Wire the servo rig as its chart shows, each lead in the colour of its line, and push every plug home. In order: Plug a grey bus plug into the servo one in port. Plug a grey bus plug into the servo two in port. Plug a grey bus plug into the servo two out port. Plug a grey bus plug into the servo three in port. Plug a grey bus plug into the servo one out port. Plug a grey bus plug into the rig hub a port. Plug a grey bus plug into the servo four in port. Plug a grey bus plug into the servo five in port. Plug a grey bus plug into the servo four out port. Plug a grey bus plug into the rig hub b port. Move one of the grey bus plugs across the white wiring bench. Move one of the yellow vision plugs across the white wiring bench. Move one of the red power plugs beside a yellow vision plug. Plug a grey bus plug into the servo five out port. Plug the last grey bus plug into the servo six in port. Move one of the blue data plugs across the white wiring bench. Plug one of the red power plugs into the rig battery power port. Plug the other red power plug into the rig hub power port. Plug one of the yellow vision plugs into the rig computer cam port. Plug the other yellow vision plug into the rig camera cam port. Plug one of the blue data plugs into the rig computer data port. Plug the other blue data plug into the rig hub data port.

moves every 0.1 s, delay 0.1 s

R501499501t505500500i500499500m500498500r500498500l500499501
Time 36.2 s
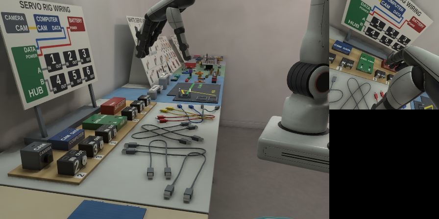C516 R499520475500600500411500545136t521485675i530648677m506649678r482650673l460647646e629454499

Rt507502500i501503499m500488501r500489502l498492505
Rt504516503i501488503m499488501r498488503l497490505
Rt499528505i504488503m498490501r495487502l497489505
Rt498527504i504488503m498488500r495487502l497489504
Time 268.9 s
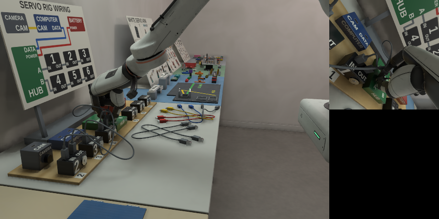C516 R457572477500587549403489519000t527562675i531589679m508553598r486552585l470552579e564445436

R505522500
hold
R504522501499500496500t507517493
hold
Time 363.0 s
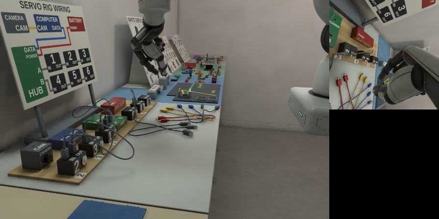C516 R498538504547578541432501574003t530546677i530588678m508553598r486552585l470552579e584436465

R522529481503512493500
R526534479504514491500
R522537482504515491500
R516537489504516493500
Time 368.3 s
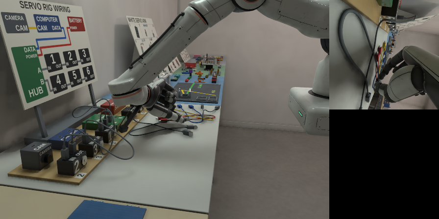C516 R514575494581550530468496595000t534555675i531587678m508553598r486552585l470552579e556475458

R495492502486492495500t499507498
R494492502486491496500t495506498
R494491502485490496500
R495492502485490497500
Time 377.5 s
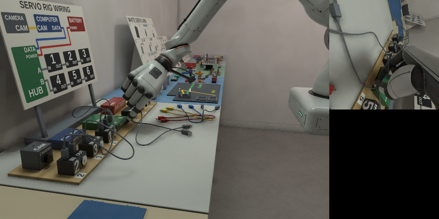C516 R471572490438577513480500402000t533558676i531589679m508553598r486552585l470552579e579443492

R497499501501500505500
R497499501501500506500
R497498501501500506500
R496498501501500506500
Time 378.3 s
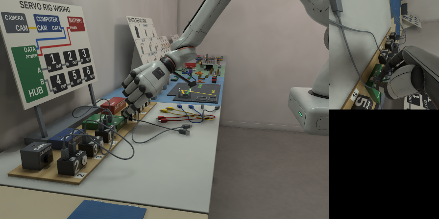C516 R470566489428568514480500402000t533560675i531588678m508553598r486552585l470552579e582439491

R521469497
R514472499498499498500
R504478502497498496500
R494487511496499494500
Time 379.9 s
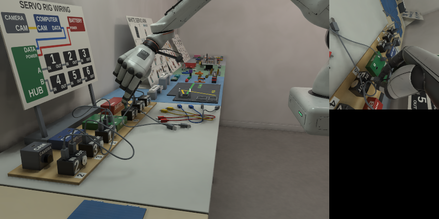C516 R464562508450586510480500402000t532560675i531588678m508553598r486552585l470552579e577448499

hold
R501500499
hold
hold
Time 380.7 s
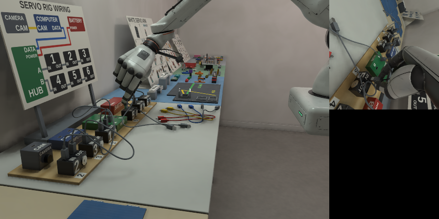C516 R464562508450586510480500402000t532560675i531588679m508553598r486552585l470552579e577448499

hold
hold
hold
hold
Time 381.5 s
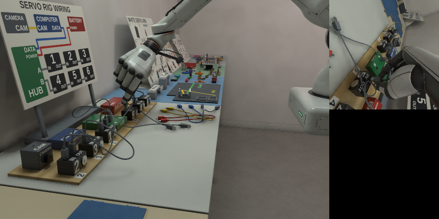C516 R464563508448585510482501402000t532559675i531590679m508553598r486552585l470552579e577447499

R503501501502496506500
hold
R501499500501499501500
hold
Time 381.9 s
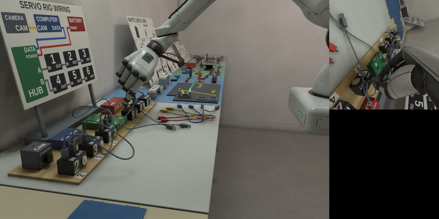C516 R465563508442581509487502401000t532559675i531590679m508553598r486552585l470552579e578447500

hold
R501501499
R501503499
R501504500
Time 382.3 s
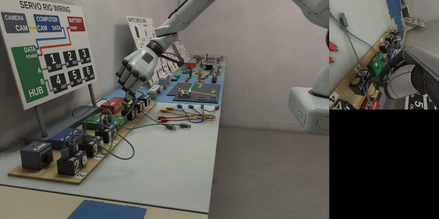C516 R464564508442581509487502401000t532559675i531590679m508553598r486552585l470552579e578447500

R502503500
R502502500
hold
hold
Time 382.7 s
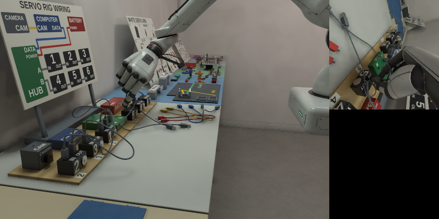C516 R465565508442581509487502401000t532559675i531590679m508553598r486552585l470552579e577447500

R501502500
R501503500
hold
hold
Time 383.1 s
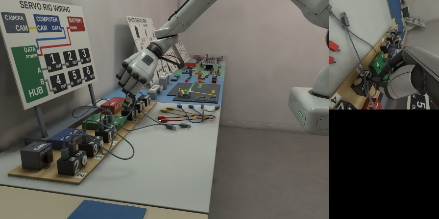C516 R465565508442581509487502401000t532559675i531590679m508553598r486552585l470552579e577448500

hold
hold
R501499500
hold
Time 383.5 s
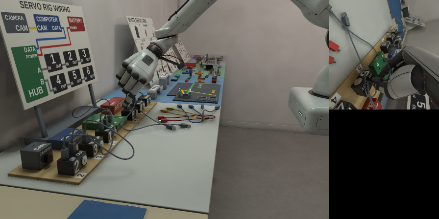C516 R465565508442581509487502401000t532559675i531590679m508553598r486552585l470552579e577448500

hold
Rt502487502i498505500
Rt504489500
Rt506489500i497505500
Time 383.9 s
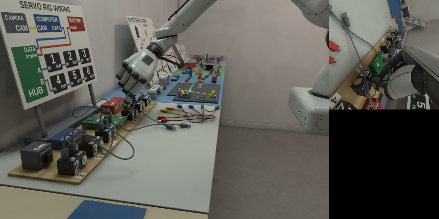C516 R465565508442581509487502401000t534552676i529593679m508553598r486552585l470552579e577448500

Rt500488500i499504499
Rt496494501i501500499
Rt494499501i502498499
Rt495503501i501498500
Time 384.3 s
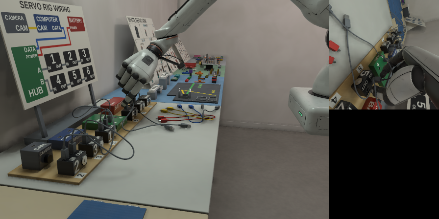C516 R465565508442581509487502401010t533542677i529595678m508553598r486552585l470552579e577448500

hold
hold
hold
R501496500498501499500
R500493500497502496500
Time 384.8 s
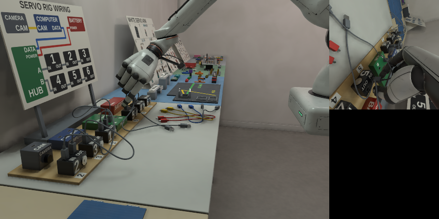C516 R465565508442581509487502401007t530545677i530594678m508553598r486552585l470552579e577448500

R499492499496503494500
R499495498495504493500
R499496499496504494500
R499497499498502496500
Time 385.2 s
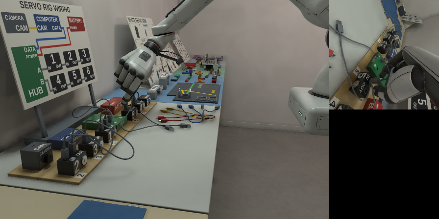C516 R464563507450586507482497402007t530545677i530594678m508553598r486552585l470552579e576449500

R501498499499501498500
hold
hold
hold
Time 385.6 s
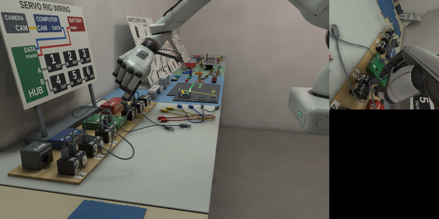C516 R464563507453588506481497402007t530545677i530594678m508553598r486552585l470552579e576449500

Ri500495501
Ri501495501
Ri501495500
Ri501495500
Ri500495500
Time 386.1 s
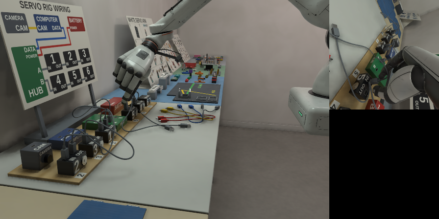C516 R464563507453588506481497402004t530545677i530589679m508553598r486552585l470552579e576449500

Ri500495500
Ri499495500
Ri499495500
Ri499495500
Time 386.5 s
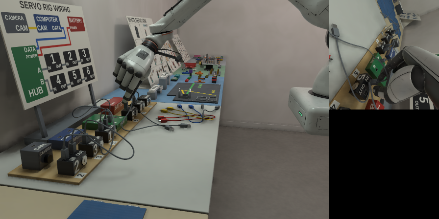C516 R464563507453588506481497402001t530545677i530583679m508553598r486552585l470552579e576449500

Ri500494499
Ri500492498
Ri500491497
hold
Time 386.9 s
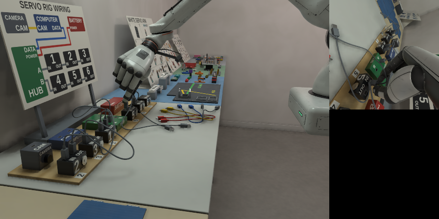C516 R464563507453588506481496402000t530546677i530576678m508553598r486552585l470552579e576449500

Ri500498499
Ri500503501
Ri500505501
Ri500506501
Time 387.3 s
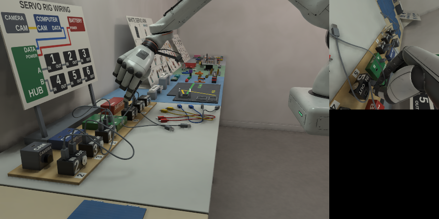C516 R464563507453588506481496402000t530545677i530574677m508553598r486552585l470552579e576449500

Ri500506501
Ri499505501
Ri499505501
Ri499505500
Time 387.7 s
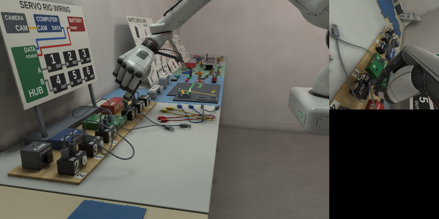C516 R464563507453588506481497402000t530545677i529580678m508553598r486552585l470552579e576449500

R500499500i500505500
Ri501505500
Ri501502500
hold
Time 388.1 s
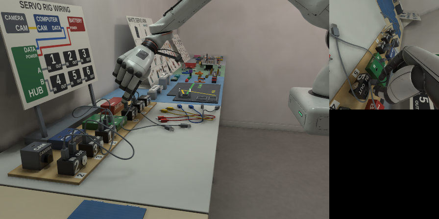C516 R464563507453588506481497402003t530545677i529587678m508553598r486552585l470552579e576449500

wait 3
R501498502
R501498504
hold
R500499502
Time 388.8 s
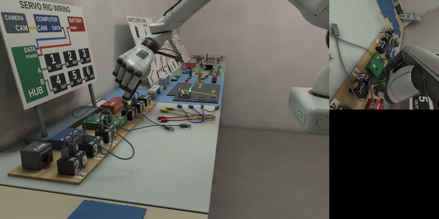C516 R464562508453588506481497402003t530545677i530586678m508553598r486552585l470552579e576449501

hold
R501499500
hold
hold
Rt500515498i500488497
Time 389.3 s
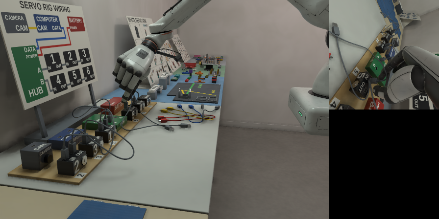C516 R464562509453588506481497402003t530545677i530586678m508553598r486552585l470552579e576450501

hold
Rt501515497i500489496
Rt501509498i500489496
Rt501514496
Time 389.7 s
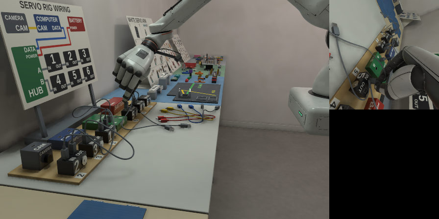C516 R464562508453588506481497402000t530557676i530579677m508553598r486552585l470552579e576450501

Rt501518494
Rt503522491
Rt503525489
Rt503525489
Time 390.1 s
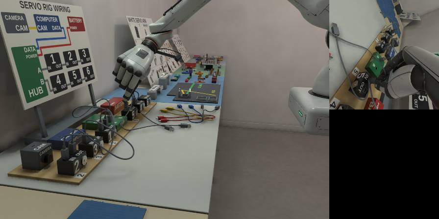C516 R464562509453588506481497402000t531560676i531580677m508553598r486552585l470552579e576450501

Rt504526488
hold
hold
R500500497
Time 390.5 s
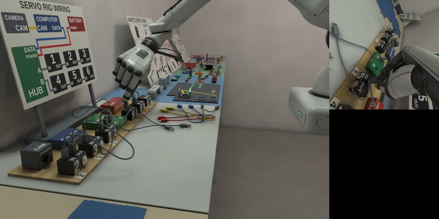C516 R464562509453588506481497402000t531561675i531581677m508553598r486552585l470552579e576450501

R499501495
R499503495
R500505498
R501506499
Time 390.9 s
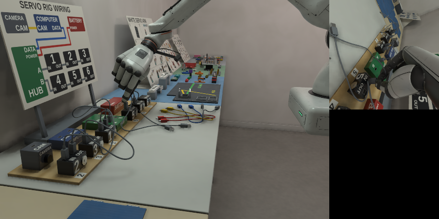C516 R463562507453588506480497402000t530562675i531581677m508553598r486552585l470552579e575450500

R502507499
R502509499
R501510499
R501508499
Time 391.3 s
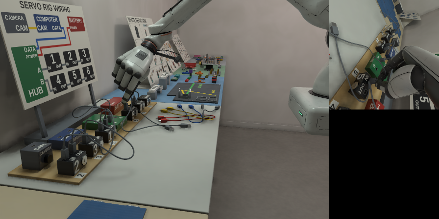C516 R463564507453588506480496402000t530562675i531582678m508553598r486552585l470552579e575450501

R502510499t500501500
hold
R501509498t501500500
Rt501505499
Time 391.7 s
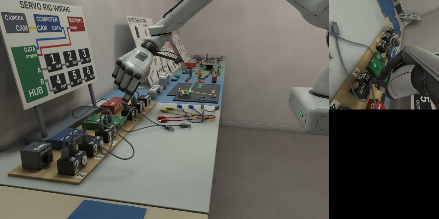C516 R463564507452588506480496402000t529559676i531580677m508553598r486552585l470552579e575451501

Rt502510497
Rt503515495
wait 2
R502505500
R502502500
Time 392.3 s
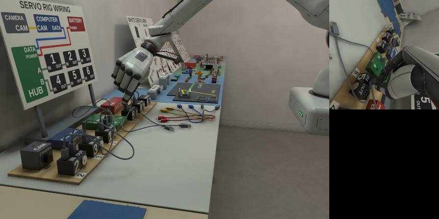C516 R463564507453588506480496402000t529558676i531578676m508553598r486552585l470552579e575451500

R502502500
hold
hold
R501502500t504488501i500505500
Rt508490500i499505500
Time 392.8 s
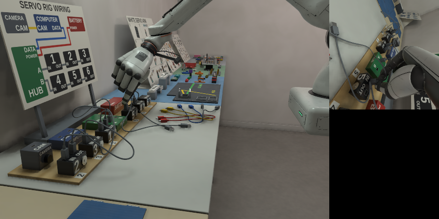C516 R463564507453588506480496402000t529557676i531579676m508553598r486552585l470552579e575450500

Rt511491499i498505500
Rt505489500i498505500
Rt497495501i500505500
Rt494498502i502505500
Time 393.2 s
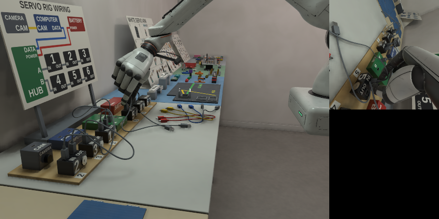C516 R463565507453588506481497402005t537543676i529586676m508553598r486552585l470552579e575451500

Rt494502501i502502501
Rt496502500i500499501
Rt497502500i499497501
Ri499498501
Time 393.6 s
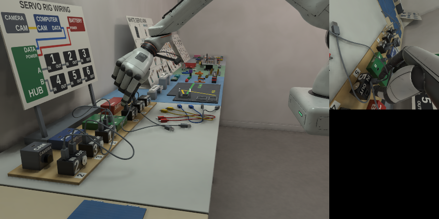C516 R463565507453588506481497402003t531545677i530587677m508553598r486552585l470552579e575451500

hold
hold
R503484499
R505468499
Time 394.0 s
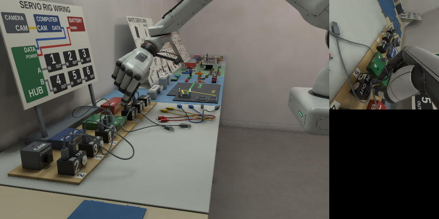C516 R464565507453588506481496402002t530546678i530586678m508553598r486552585l470552579e575451500

R507458499499502501500
R508458498498505500500
R509465497498510500500
R509478496497514501500
